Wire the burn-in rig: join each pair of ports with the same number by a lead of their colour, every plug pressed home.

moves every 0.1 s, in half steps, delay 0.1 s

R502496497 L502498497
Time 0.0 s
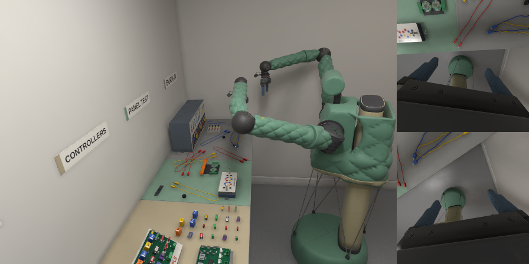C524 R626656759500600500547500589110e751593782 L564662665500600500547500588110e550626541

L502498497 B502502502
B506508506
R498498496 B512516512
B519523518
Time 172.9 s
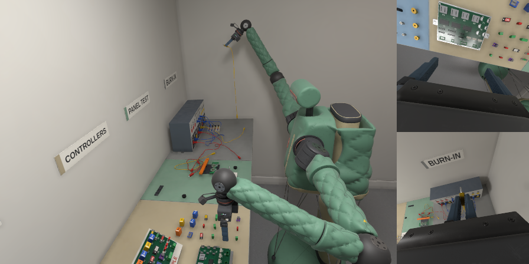C524 R556558807425564515521501598011e656631773 L514690433500600500520500598110e622684391

R529516551501500498500
R529538546
R524560540499500497500
R518584531
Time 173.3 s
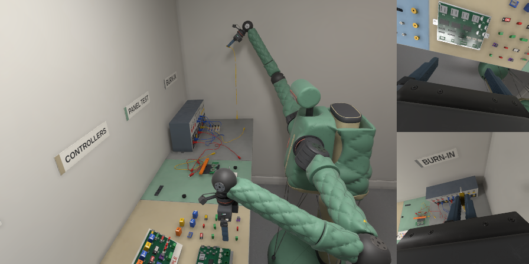C524 R561564818425565516521500598011e660637774 L514690433500600500520500598110e622684391

R509596518499500497500
R504606505499500494500
R497600491499500494500
R489598473497498493500
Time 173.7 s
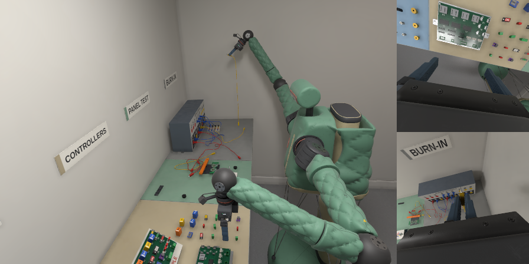C524 R562585821427567516521500598011e667653778 L514690434500600500520500598110e622684391

R482596462498498492500
R476590453498500492500
R472586445497500493500
R470584441497498493500
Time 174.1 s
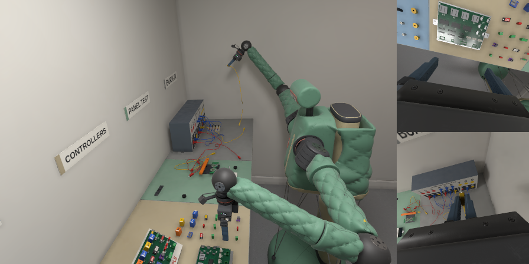C524 R558606813431571515521500598011e673664778 L514690433500600500520500598110e622684391

R470584441498498492500
R471586439498500492500
R471584439498500492500
R470584441497498493500
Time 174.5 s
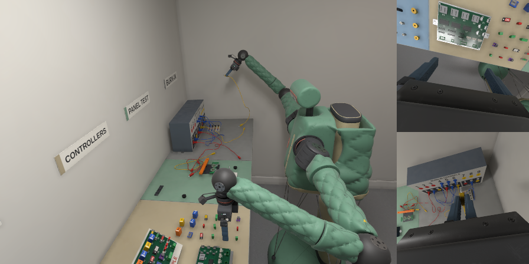C524 R551625801435575514521500598011e677670778 L514690433500600500520500598110e622684391

R469584443497498493500
R467588442498500492500
R467584442498500492500
R466584443497500493500
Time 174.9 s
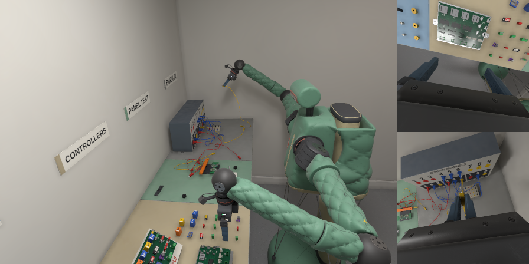C524 R543644788440579513521499598011e679673778 L514690433500600500520500598110e622684391

R465584445497500493500
R461586447497500493500
R459586450498498492500
R458586452498498492500
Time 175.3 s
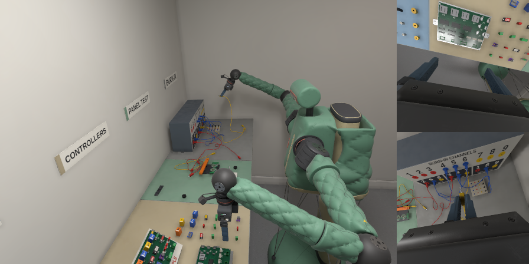C524 R535663777444582512521500598011e678673778 L514690433500600500520500598110e622684391

R458582452497500493500
R456584451499500494500
R455584453499500494500e462482503
R455586453497500493500
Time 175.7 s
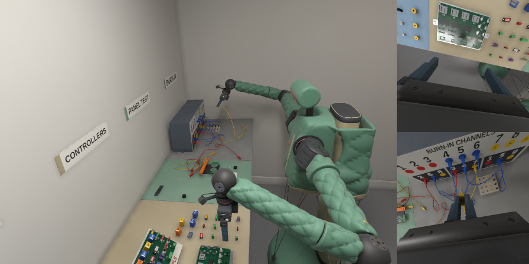C524 R525681767448585511521500598011e672671779 L514690433500600500520500598110e622684391

R454586454497500493500e452472504 Le494494498
R456586454499500494500e444472501
R451586450499500494500e437466501
R454584454499500494500
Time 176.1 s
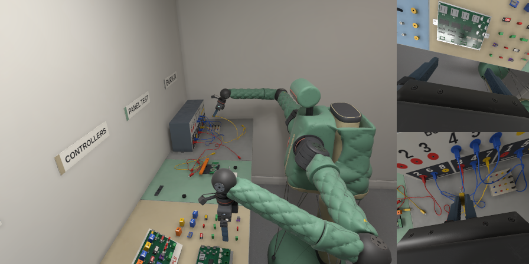C524 R515700757453588510521500598011e661666780 L514690433500600500520500598110e622684391

R456580458499500494500
R457574466499498494500
R457568471498498496500
R459560479499500497500
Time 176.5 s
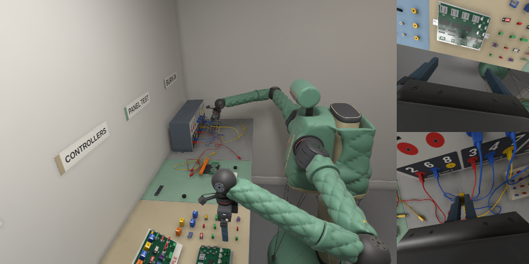C524 R505717749457590509520500598011e648662779 L514690433500600500520500598110e622684391

R461556483499500497500e435482492
R462546491
R465538498
R469532503
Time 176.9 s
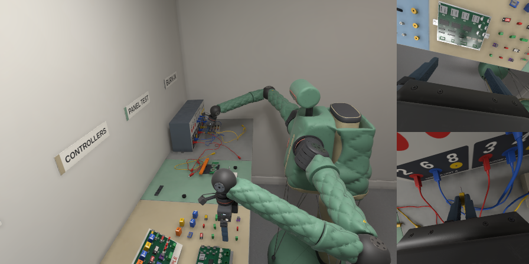C524 R496729746458590509520500598011e637660778 L514690433500600500520500598110e622685391

R477522506
R485512504
R493506503
R499500502
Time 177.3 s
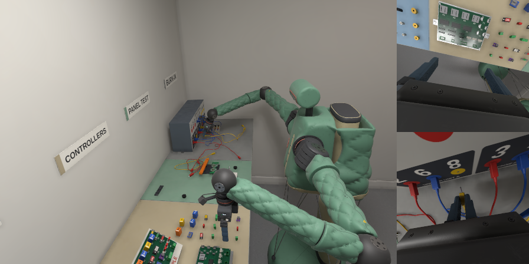C524 R491734747458590509520500598011e633660777 L514690433500600500520500598110e622685391

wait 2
R502498501
hold
R501498503
R502498504
hold
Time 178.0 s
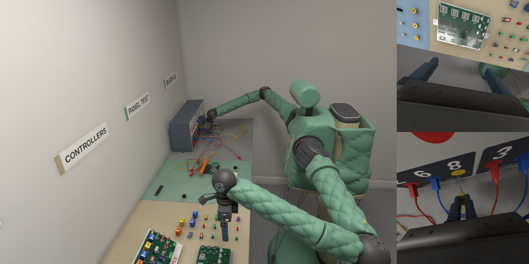C524 R490734747458590509520500598011e633660777 L514690433500600500520500598110e622685391

hold
R502498501
hold
R493498503
R484498506
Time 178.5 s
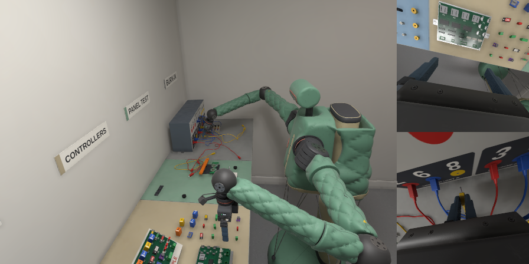C524 R490734747458590509520500598011e632660777 L514690433500600500520500598110e622685391

R476498508
R472498505
R478498504
R488498504
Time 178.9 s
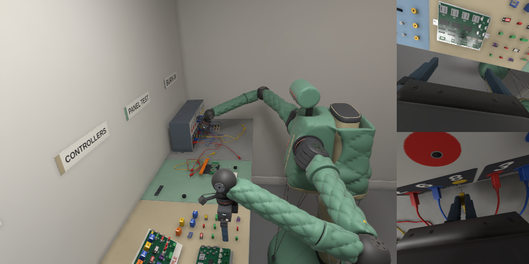C524 R484735748458591509520500598011e627659776 L514690433500600500520500598110e622685391

R492496504
R492496504e480488494
R491498503e480488494
R492498502e482494495
